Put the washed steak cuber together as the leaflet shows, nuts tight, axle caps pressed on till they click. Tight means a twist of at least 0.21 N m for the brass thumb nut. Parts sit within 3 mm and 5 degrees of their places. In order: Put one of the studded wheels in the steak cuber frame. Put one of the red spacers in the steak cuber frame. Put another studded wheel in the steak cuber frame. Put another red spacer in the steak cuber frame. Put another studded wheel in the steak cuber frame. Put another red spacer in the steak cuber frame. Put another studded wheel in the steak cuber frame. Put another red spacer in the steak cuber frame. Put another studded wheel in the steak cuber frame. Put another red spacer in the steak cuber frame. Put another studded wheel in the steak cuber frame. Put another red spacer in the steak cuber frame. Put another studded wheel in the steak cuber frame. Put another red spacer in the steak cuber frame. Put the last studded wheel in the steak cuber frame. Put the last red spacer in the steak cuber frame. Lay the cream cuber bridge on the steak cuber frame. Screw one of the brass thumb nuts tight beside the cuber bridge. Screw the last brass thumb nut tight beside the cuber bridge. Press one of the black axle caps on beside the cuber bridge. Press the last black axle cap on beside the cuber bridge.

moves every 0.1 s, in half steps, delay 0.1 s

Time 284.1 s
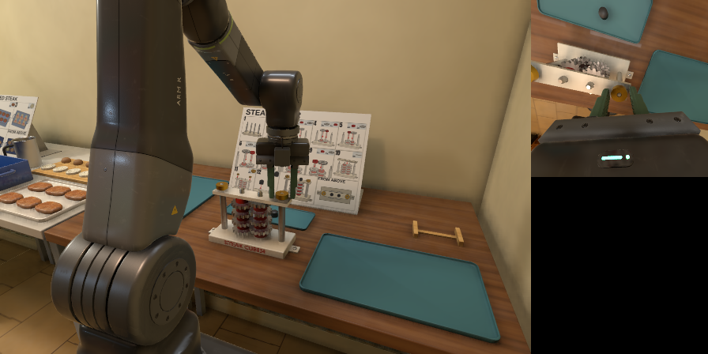C522 R504575414500600500600500494036e466456354

R500498500500452500500
R500498500500412500500
R498498498500392500500
R498500498500388500500
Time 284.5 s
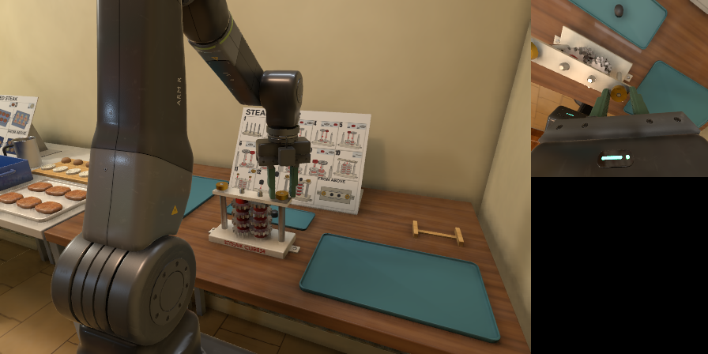C522 R504575414500600500592500539036e466456354

R500500498502388500500
R500500500500388500500
R500498500500388500500
R498498500500388500500
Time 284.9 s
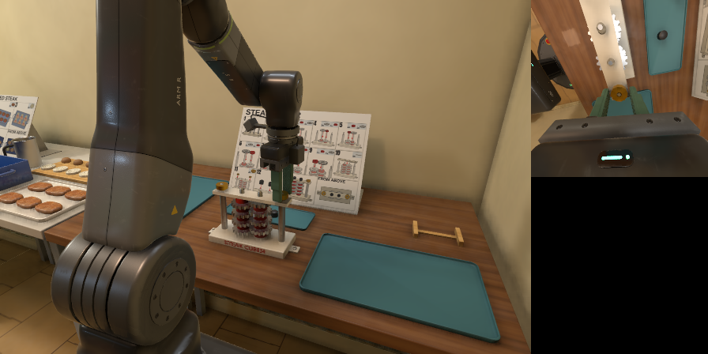C522 R504575414500600500532500595036e466456354

R500498498500388500500
R500500498500388500500
R500500498500388500500
R498500498500388500500
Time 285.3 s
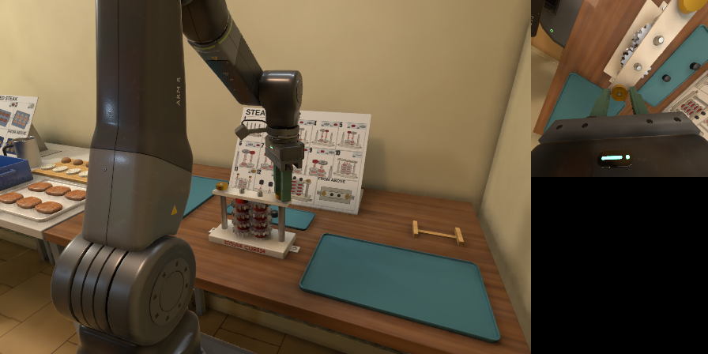C522 R504575414500600500450500587036e466456354

R498500500500388500500
R500500500500388500500
R500498498500388500500
R500498498500388500500
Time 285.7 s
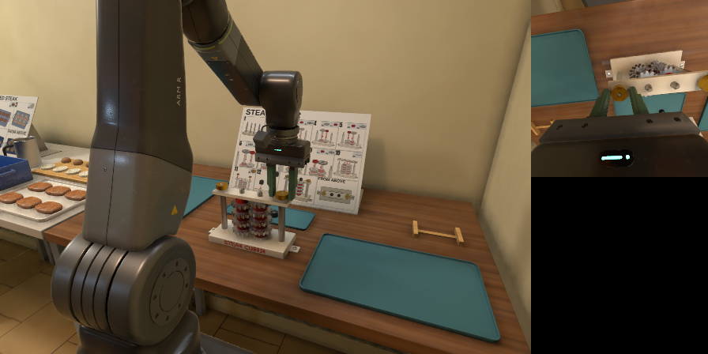C522 R504575414500600500402500520036e466456354

R498498498500388500500
R500500500500388500500
R500500500500388500500
R500500498500388500500
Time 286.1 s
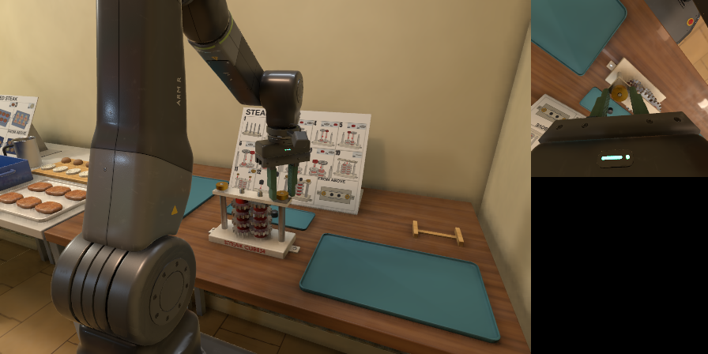C522 R504575414500600500420500440036e466456354

R498498498500388500500
R498498498500388500500
R500498500502388500500
R500500500502388500500
